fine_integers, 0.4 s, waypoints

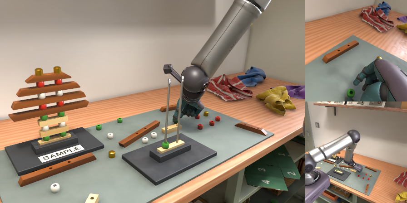R 616 -96 35, 41 11 -90, 25 -97 -1, 17, tips 15 25 124, 15 69 126, 7 43 74, -10 40 66, -22 39 60. Base. Camera 29 537 394, 71 -62 -33, -64 -77 4
61596,-9646,3541,-29829,-3839,-6667,1664,1514,2465,12422,1507,6919,12582,655,4339,7443,-1023,3991,6635,-2178,3855,5970,0,0,0

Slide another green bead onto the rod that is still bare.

61878,-9621,2341,-29834,-3845,-6677,1658,1507,2447,12421,1496,6875,12575,651,4349,7463,-1032,4015,6557,-2151,3854,5975,-1,103,4
